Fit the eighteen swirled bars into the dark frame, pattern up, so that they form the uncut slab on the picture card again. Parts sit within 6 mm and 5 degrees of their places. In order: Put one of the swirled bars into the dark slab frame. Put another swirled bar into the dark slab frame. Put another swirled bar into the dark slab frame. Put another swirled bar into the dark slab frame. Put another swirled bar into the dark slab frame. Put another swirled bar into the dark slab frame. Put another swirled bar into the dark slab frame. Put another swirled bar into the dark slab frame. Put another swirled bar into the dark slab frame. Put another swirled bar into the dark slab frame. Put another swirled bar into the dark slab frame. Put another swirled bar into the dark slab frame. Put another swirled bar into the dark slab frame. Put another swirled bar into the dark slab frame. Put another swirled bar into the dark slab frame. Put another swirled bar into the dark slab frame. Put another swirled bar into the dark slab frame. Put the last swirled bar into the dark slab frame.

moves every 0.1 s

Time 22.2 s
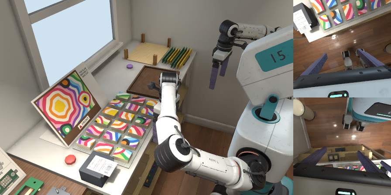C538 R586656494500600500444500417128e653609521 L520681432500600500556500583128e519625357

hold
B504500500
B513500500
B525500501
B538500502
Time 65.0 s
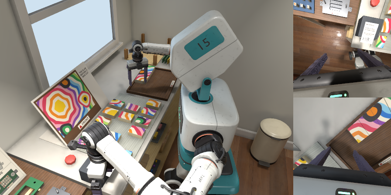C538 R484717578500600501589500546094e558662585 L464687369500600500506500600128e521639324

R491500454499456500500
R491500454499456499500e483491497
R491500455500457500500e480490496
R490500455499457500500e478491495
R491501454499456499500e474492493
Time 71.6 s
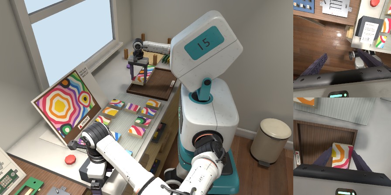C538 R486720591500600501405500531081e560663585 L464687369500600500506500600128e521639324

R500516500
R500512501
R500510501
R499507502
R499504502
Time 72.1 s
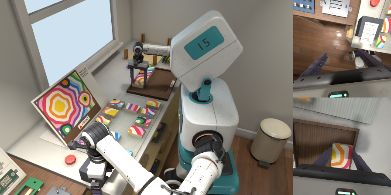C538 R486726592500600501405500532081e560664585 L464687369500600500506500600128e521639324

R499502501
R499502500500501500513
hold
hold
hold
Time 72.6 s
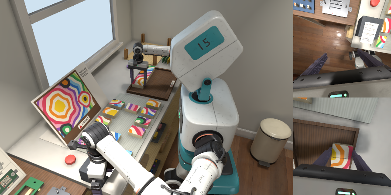C538 R485726592500600500405500532091e560664585 L464687369500600500506500600128e521639324

hold
hold
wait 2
R500495500
R500490500
R500486498
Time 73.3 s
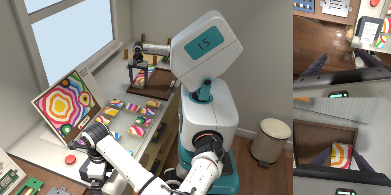C538 R485724592500600501405500532094e560664585 L464687369500600500506500600128e521639324

R501484493
R501485484
R500488473
R500493462
R500497453e496496499
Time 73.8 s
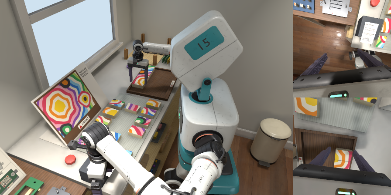C538 R486717581500600501405500532094e559663585 L464687369500600500506500600128e521639324

R501500446e493495498
R500500442499501500500e489494498
R500500441e482493497
R500500440
R500501440
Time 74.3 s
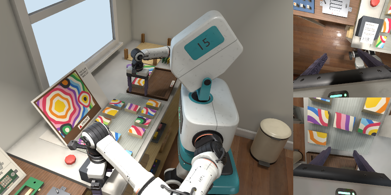C538 R486717550500600501406500533094e552660584 L464687369500600500506500600128e521639324

R500500440499501500500
R500500440
R500500440e462485485
R501500440498501500500
R500500440
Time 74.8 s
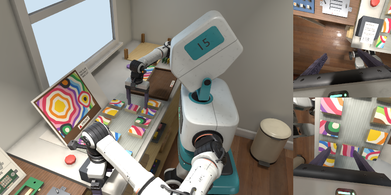C538 R487717517500600501406500535094e532653576 L464687369500600500506500600128e521639324

R500500440
R499500441
R500501445499501500500e461488465
R500502451e467489465
R499502459
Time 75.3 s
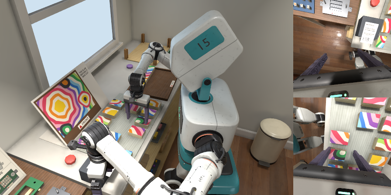C538 R487718487500600501407500536094e509647558 L464687369500600500506500600128e521639324

R500503468
R500504479
R499503487
R499502494
hold
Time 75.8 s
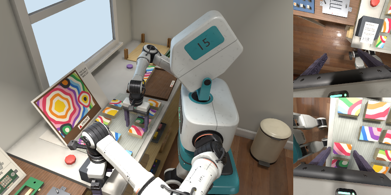C538 R487719476500600500407500536094e503646549 L464687369500600500506500600128e521639324

R500500500
hold
R500501500
R500506500
R499512500500501500500
R500513499
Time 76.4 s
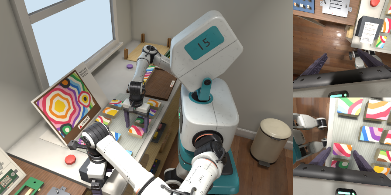C538 R487722476500600500407500537094e502648549 L464687369500600500506500600128e521639324

R500511500
R500508500
R500506500500500500460
R500503500500500500460
R500501500500500500460
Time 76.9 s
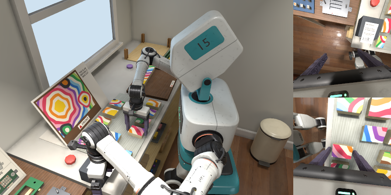C538 R487726476500600500407500537094e502650549 L464687369500600500506500600128e521639324

hold
R500500500500500500490
R500500500500500500490
R500500500500500500490
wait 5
R500495500
R500488500
R499481502
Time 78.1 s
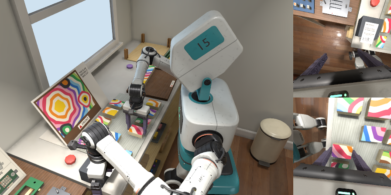C538 R487724476500600500407500537081e502649549 L464687369500600500506500600128e521639324

R500477505500501500500
R499479513500505500500
R499485521500512500500
R499492530500521500500e521495524
R498497537500530500500
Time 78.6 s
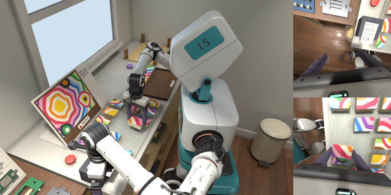C538 R487715485500600499415500553081e509645557 L464687369500600500506500600128e521639324

R498499543500537500500
R498500546501541500500
R498500547501543500500
R498500547501544499500
R498499547500544500500e535505521
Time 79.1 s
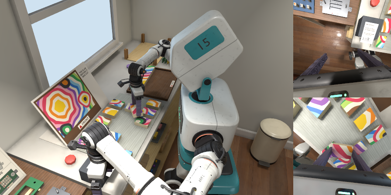C538 R485715510500600499477501597081e527649573 L464687369500600500506500600128e521639324

R498499547501543500500
R498499547501543500500
R498500547501544500500
R498500547501544500500
R498500547501543500500
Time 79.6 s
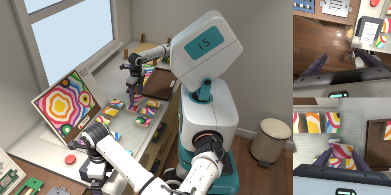C538 R484715536500600499558501582081e544654581 L464687369500600500506500600128e521639324

R498500547500543500500
R498500547500543500500
R498499546501544500500
R498499545501543499500
R498500543501539500500
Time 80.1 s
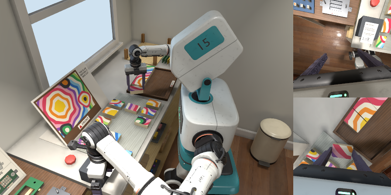C538 R483715561500600499599500512081e553659584 L464687369500600500506500600128e521639324

R498501539501533500500
R499501532501525500500
R499502524501517500500
R499502516501510500500e502496499
R499502510500505500500e501496500
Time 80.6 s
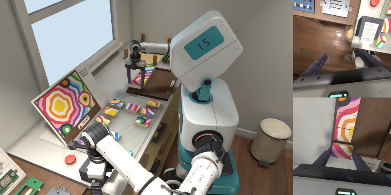C538 R482716577500600500595500470081e556660584 L464687369500600500506500600128e521639324

R499500505
hold
hold
hold
R500506499
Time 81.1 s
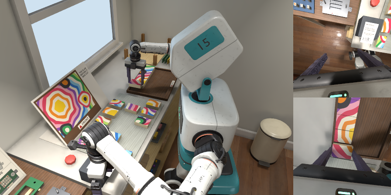C538 R481716578500600500595500468081e556660584 L464687369500600500506500600128e521639324

R501512499501500500500
R501513501
R501510502
R500508501
R500507501
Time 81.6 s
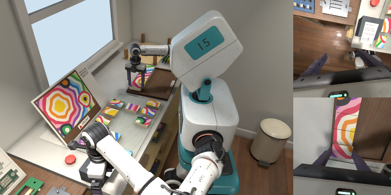C538 R482722579500600501595500468081e556661585 L464687369500600500506500600128e521639324

R500507500
R499508500
R498507500
R498504500
R499502500
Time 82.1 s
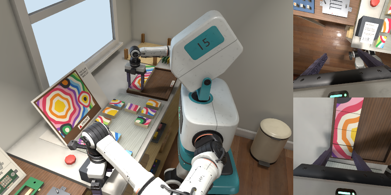C538 R481726579500600501595500468081e556661585 L464687369500600500506500600128e521639324

R499502500500500501513
hold
R500500500500500500500
hold
hold
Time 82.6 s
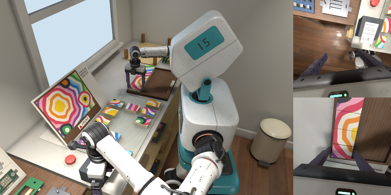C538 R481726579500600501595500468094e556661585 L464687369500600500506500600128e521639324

hold
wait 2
R500495500
R500490500
R500486497
R499484493500499500500
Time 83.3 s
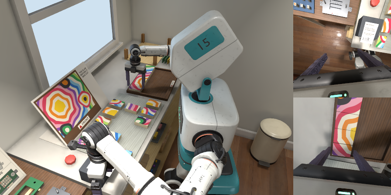C538 R481722578500600501595501469094e556661585 L464687369500600500506500600128e521639324

R498485482500494500500
R498488470500488500500
R497493458500479500500
R496498449500470499500
R495500441499463499500
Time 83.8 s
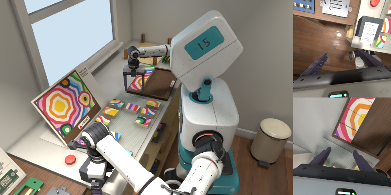C538 R480717557500600501600500507094e551658584 L464687369500600500506500600128e521639324

R494500436499458500500e473486492
R495500435499456500500e467484488
R495499435499456500500e464485485
R495500434499456499500
R495500435499456500500
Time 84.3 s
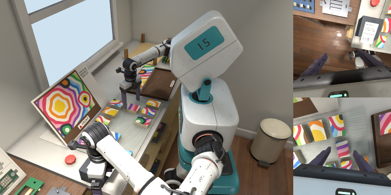C538 R477717521500600501562499579094e532650576 L464687369500600500506500600128e521639324

R494500435499456500500
R494500435499456500500
R495500434499456500500e457491461
R495500435499456500500e460492457
R494500435499456500500e462497453
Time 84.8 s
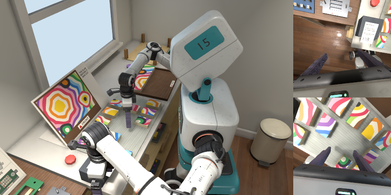C538 R475717485500600501482499598094e508645556 L464687369500600500506500600128e521639324

R494500435499456500500e466500450
R494500435499456500500e470501447
R494500436499457500500
R494500440499461500500
R495501447499467501500
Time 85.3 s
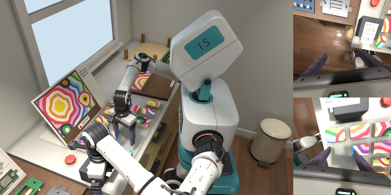C538 R473718451501600501417500556094e492647525 L464687369500600500506500600128e521639324

R495503456499475501500
R496504466499482501500
R496503477499490501500
R497503486499496501500
R499502494
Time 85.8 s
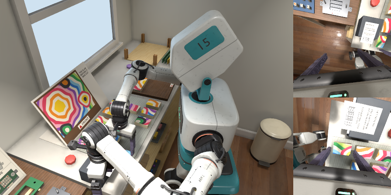C538 R472719436500600500406500534094e490649509 L464687369500600500506500600128e521639324

R500501499500500500500
hold
hold
R499506500499500500500
R499513500
R499517500
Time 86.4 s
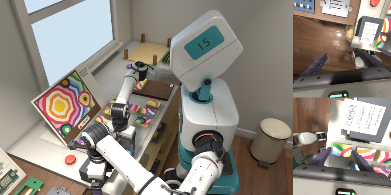C538 R471723436500600500406500534094e489651509 L464687369500600500506500600128e521639324

R499517500
R500513500
R500508500500500500460
R500503500500500500460
R500501500500500500460
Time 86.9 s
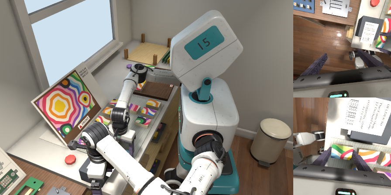C538 R471728436500600500406500534082e489654509 L464687369500600500506500600128e521639324

R500500500500500500460
R500500500500500500490
R500500500500500500490
R500500500500500500490
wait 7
R500494500
R500488500
R501481503
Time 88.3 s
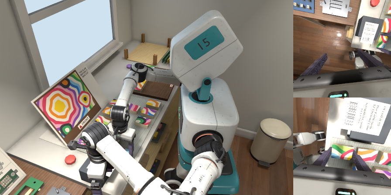C538 R471725437500600500406500534081e489653509 L464687369500600500506500600128e521639324

R502477507500501500500
R505479516500504500500
R508485527500508500500
R511492540500514500500
R514497549500519499500
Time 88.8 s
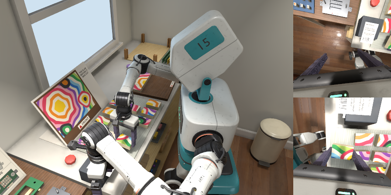C538 R475717451499600499413500549081e491647522 L464687369500600500506500600128e521639324

R516499555500524499500e518493553
R517499559501527499500
R518500562501529499500
R518500562501529499500
R518500562501529499500
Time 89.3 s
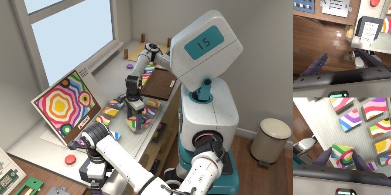C538 R484716484499600499448500586081e506646553 L464687369500600500506500600128e521639324

R518500562501529499500
R518500562501529499500e551506545
R517500562501529499500
R517500562501529500500
R518500562501529500500
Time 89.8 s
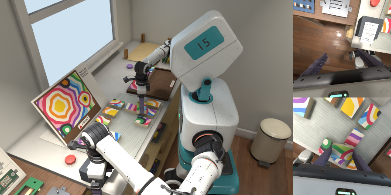C538 R494717517499600499501501600081e534652577 L464687369500600500506500600128e521639324

R518500562501529499500
R517500562501529499500
R517499562501529499500
R518499562501529499500
R517500563501529499500
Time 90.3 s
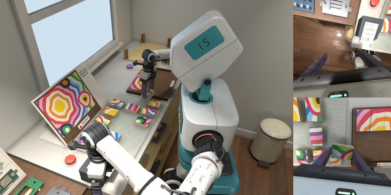C538 R503716551500600499553501585081e566664585 L464687369500600500506500600128e521639324

R517500563501529499500
R518500563502529500500e533516495
R518500563502529500500e526517494
R517500563501529499500
R517500563501529499500
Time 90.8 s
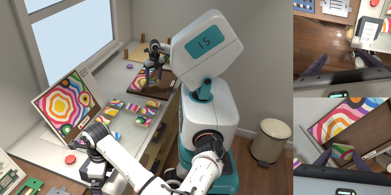C538 R512717585500600499589500545081e582673583 L464687369500600500506500600128e521639324

R518500563501529499500e511497498
R518499563501529500500e508491499
R518500563501529500500e502494500
R517500562502528500500
R515500557502526499500
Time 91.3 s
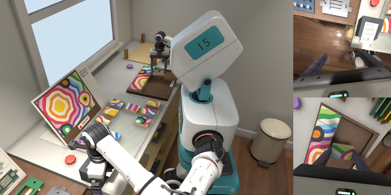C538 R521717618500600499600500492081e585671583 L464687369500600500506500600128e521639324

R514500552502522499500
R512501543502517499500
R510501534501512500500
R506501524501507500500
R503501515
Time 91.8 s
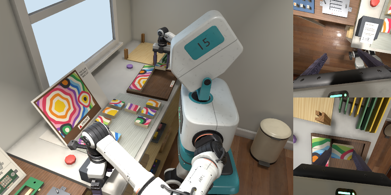C538 R526717636500600499595500468081e578667584 L464687369500600500506500600128e521639324

R501501507
hold
hold
R500507501500501500500
R500514501
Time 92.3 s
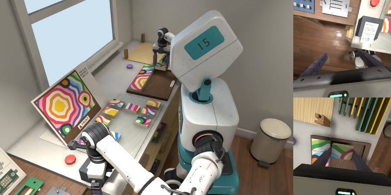C538 R527720638500600500595500468081e577667584 L464687369500600500506500600128e521639324

R501516501
R500515500
R500512500
R500509501
R501507502
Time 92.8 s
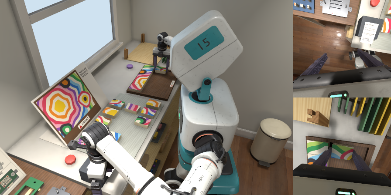C538 R527727638500600500595500468081e579667584 L464687369500600500506500600128e521639324

R501505502
hold
R500501501500500500510
R500501501500500500506
hold
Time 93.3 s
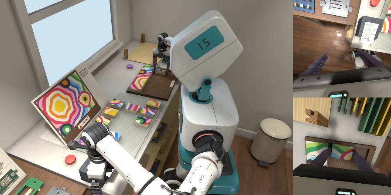C538 R527728638500600500595500468091e578667584 L464687369500600500506500600128e521639324

hold
R500500500
hold
R500499500501500501500
R500493500502500506500e514508496
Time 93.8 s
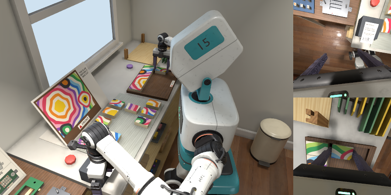C538 R527728638498600501595502468087e579668584 L464687369500600500506500600128e521639324

R501487499504500510500
R500490500503500509500
R498496501501500505500
R494499502
R491500503
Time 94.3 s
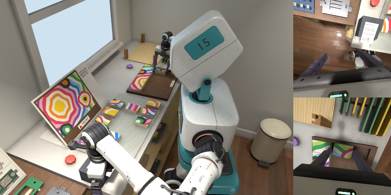C538 R525724639487599504594513468087e586671583 L464687369500600500506500600128e521639324

R490500503
R492500502
R495500502
hold
hold
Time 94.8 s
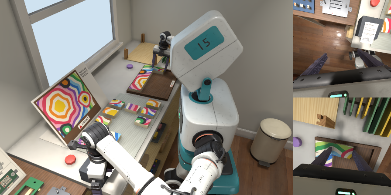C538 R522724640488599504594513468087e582669583 L464687369500600500506500600128e521639324

R500495500
R501490500
R501488499
R500487499500499500500
R498487495500494500500
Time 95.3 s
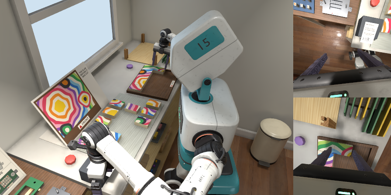C538 R522718639487599504594513470087e582669584 L464687369500600500506500600128e521639324

R496489488500488499500
R496494478500478499500
R495498469500469499485
R494500463500461499500e510505497
R494501459499456499500e507505498
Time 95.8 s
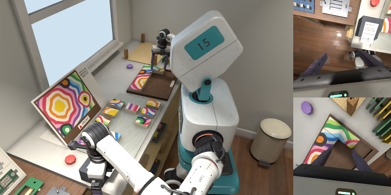C538 R520716624489599498596511525087e585670583 L464687369500600500506500600128e521639324

R493500457499455499500e506503498
R494500457500455499500e504501499
R494500457500454499500e503501499
R494500457500454499500e500500500
R493500458500454499500e497499501
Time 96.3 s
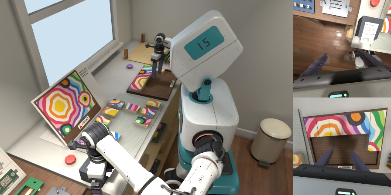C538 R517716601496600493543508590072e588671582 L464687369500600500506500600128e521639324

R494500459500454499500e497499501
R494500459500454499500e493499502
R493500459500454500500e493500502
R493500459500455500500
R493500459500455500500
